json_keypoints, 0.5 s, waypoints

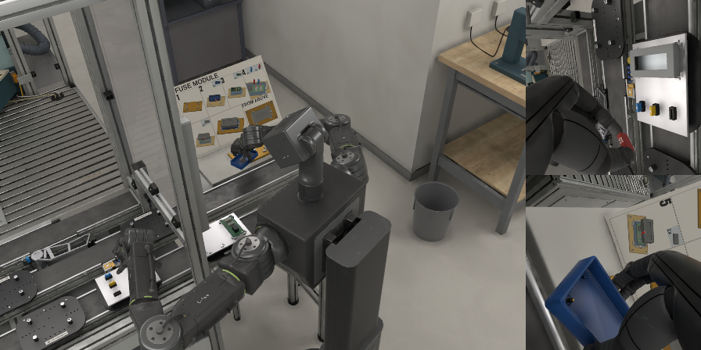R 596 -279 82, 3 -34 -94, 100 8 0, 50, tips 13 7 104, 19 70 106, 5 70 106, -8 35 47, -18 35 43. L 426 400 209, 29 56 -78, -67 70 25, 6, tips 13 -26 105, 13 -53 105, 5 -38 52, -9 -36 47, -18 -35 43. Base. Camera -582 812 1420, 52 -53 -67, -74 -67 -6
{"right": {"points": [593.1, -238.7, 194.9, 561.1, -281.9, 82.0, 631.4, -276.3, 82.0], "thumb": [12.7, 6.9, 104.4], "index": [19.4, 69.9, 105.5], "middle": [4.9, 70.0, 105.5], "ring": [-8.1, 35.2, 47.4], "little": [-18.2, 34.6, 43.0]}, "left": {"points": [390.8, 333.4, 302.6, 416.9, 409.6, 212.6, 434.5, 391.2, 206.0], "thumb": [12.9, -26.5, 104.6], "index": [13.2, -52.9, 105.3], "middle": [5.3, -37.8, 52.3], "ring": [-8.9, -35.7, 46.9], "little": [-18.4, -34.9, 43.1]}, "base": [0.0, 0.0, 0.000]}

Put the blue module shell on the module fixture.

{"right": {"points": [661.8, -337.9, 174.7, 624.2, -370.2, 61.9, 678.0, -385.1, 62.0], "thumb": [13.8, 30.9, 100.7], "index": [18.6, 56.8, 104.3], "middle": [4.6, 58.0, 103.3], "ring": [-8.2, 34.5, 48.1], "little": [-18.0, 34.7, 43.0]}, "left": {"points": [391.1, 334.2, 303.1, 419.1, 407.6, 211.9, 432.4, 393.5, 206.8], "thumb": [13.8, -39.3, 100.7], "index": [14.8, -40.6, 100.7], "middle": [5.3, -36.9, 53.1], "ring": [-9.1, -35.9, 46.6], "little": [-17.8, -34.0, 43.0]}, "base": [-0.1, 0.0, 0.000]}
